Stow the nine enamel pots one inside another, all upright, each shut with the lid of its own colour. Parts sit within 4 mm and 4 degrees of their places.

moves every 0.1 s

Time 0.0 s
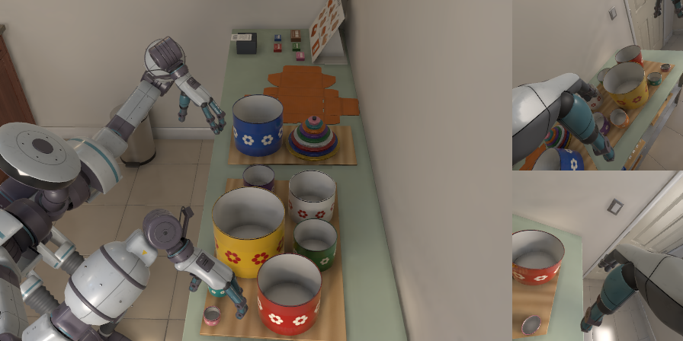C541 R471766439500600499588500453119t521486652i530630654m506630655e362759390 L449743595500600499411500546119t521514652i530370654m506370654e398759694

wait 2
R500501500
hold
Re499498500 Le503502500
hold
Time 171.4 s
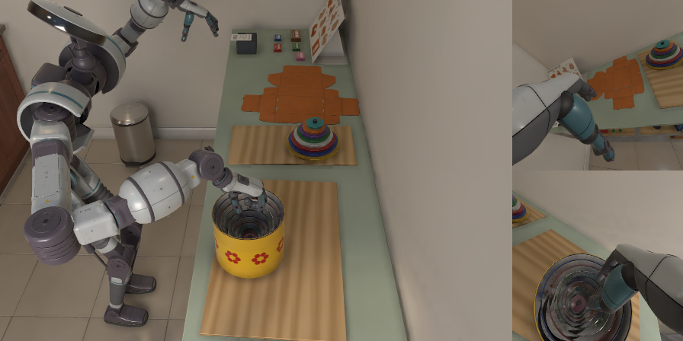C541 R490784536501600507600499500028t521525654i522592655m509555593e369735464 L434748766500600500406500467119t521514652i530370654m506370654e337773798

R511488525499498500500e525495508
R516490533499497500500e532497511
R521494542500496500500e540500515
R524497549500496500500e547501520
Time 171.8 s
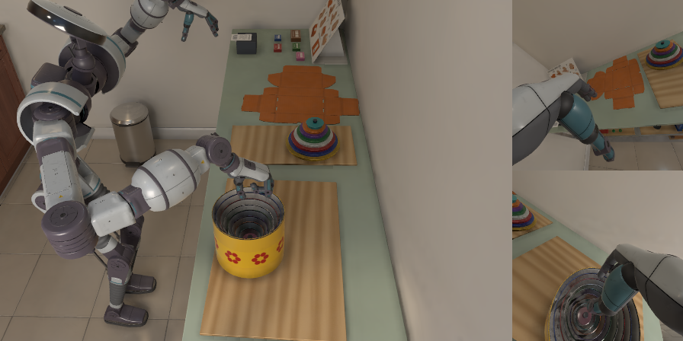C541 R496780548501600506600499504038t521518653i521598655m509555593e382734469 L434748766500600500406500467119t521514652i530370654m506370654e337773798

R524501553499496500500e549502523
R524501554499496500500e549501526
R524503552499495500500e546502527
R524504553500495500500e544503529
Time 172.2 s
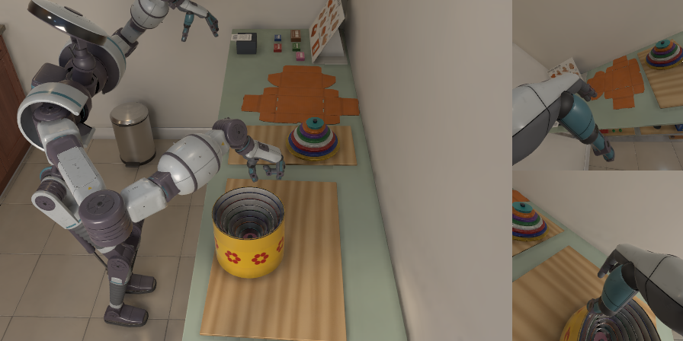C541 R506780570499600504599500511038t521518653i521598655m509555593e402735479 L434748766500600500406500467119t521514652i530370654m506370654e337773798

R524504553500496499500e543502532
R524505553500496499500e542502534
R524506552499495499500e540503535
R525505553499495499500e538503537
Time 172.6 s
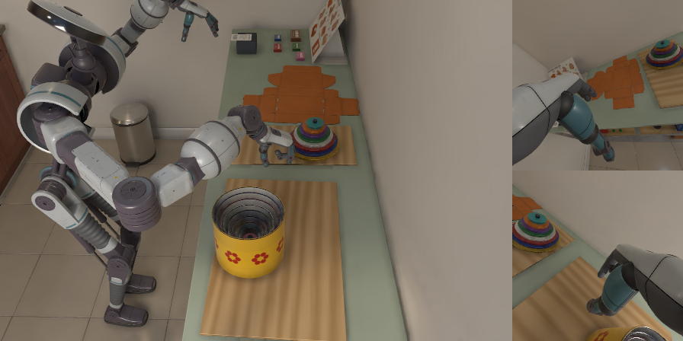C541 R516782592499600504599500517038t521518653i521598655m509555593e419735494 L434748766500600500406500467119t521514652i530370654m506370654e337773798

R524504553500496499500e537503540
R524504553500496499500e534502540
R524505552500495499500e532503542
R524504552499495499500e531502545
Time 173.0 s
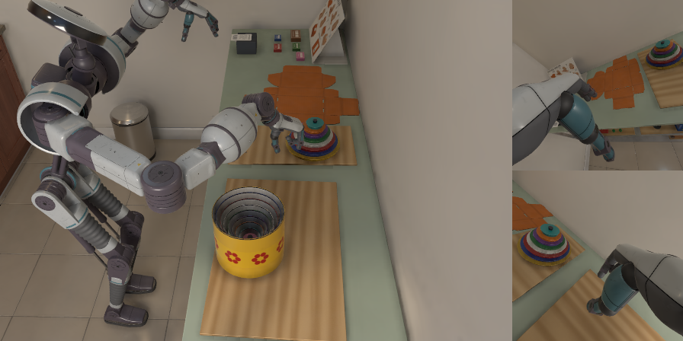C541 R526784614499600503597500524038t521518653i521598655m509555593e434736511 L434748766500600500406500467119t521514652i530370654m506370654e337773798

R524505552500496499500e529502546
R524506553500496499500e527503547
R525505552500496499500e524503548
R525504552499495499500e522502551
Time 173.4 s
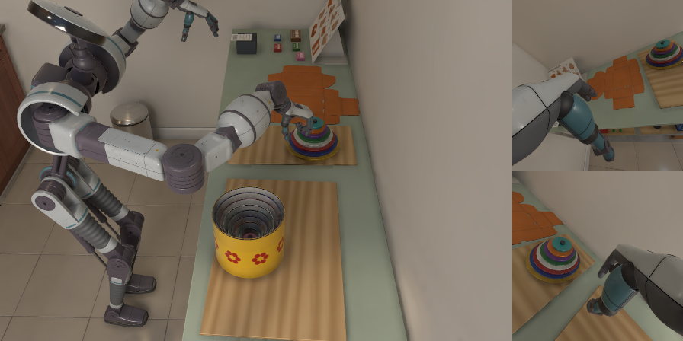C541 R534786633499600502596501529038t521518653i521598655m509555593e445737531 L434748766500600500406500467119t521514652i530370654m506370654e337773798

R524505552499495498500e520502552
R524506553500496498500e517503553
R524506551500496499500e514503554
R524506549500496499500e512503555
